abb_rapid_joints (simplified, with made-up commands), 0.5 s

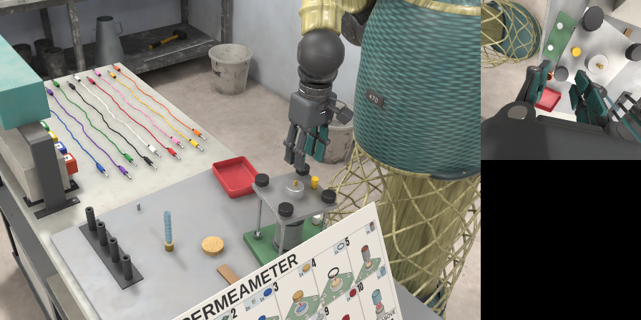R joints 154 -3 44 122 -25 -39 144, 493 111 240, 1 0 -100, 99 13 1, 46. Torso joints 619. Base. Camera 1047 772 840, -41 -69 -59, -87 49 4
MoveAbsJ [154.5,-3.2,43.6,122.4,-25.4,-39.1,144.1], v10, fine, tool0;
g_MoveTo 45.9;
Set_torso [619.1];
Set_base [0.0,0.0,0.0];

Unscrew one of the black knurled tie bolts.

MoveAbsJ [153.2,-5.0,42.4,122.9,-25.6,-36.2,144.1], v50, fine, tool0;
g_MoveTo 37.9;
Set_base [0.2,0.0,0.0];
